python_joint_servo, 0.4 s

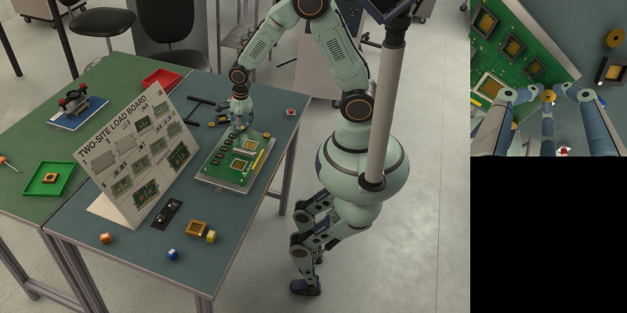R joints 4 19 123 1 30 80, 383 -26 47, 0 0 -100, 9 -100 0, 18, tips 0 -17 146, 13 8 146, -18 8 146. Torso joints 275. Base. Camera 160 1122 987, 15 -71 -68, -98 -21 1
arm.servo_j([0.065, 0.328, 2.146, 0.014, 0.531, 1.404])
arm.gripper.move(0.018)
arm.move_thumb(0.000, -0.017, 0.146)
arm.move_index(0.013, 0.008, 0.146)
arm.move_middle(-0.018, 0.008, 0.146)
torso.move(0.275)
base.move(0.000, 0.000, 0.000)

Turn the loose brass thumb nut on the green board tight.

arm.servo_j([0.069, 0.322, 2.153, 0.019, 0.529, 2.328])
arm.gripper.move(0.004)
arm.move_thumb(0.000, 0.002, 0.136)
arm.move_index(-0.011, -0.001, 0.131)
arm.move_middle(0.006, -0.007, 0.130)
